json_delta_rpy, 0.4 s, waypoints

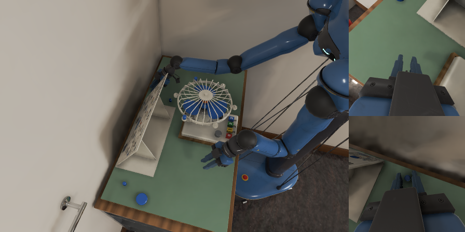R 797 -32 844, 57 33 -76, 50 -87 0, 28. L 409 385 906, 57 29 -77, 45 -89 0, 23. Base. Camera 453 770 1806, 14 -55 -82, -97 -26 0

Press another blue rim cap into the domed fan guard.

{"right": {"position": {"x": -0.9, "y": -0.2, "z": -2.8}, "rotation": {"roll": -0.1, "pitch": 0.0, "yaw": 0.0}, "grip": 0.03}, "left": {"position": {"x": -0.2, "y": 0.0, "z": 0.0}}}
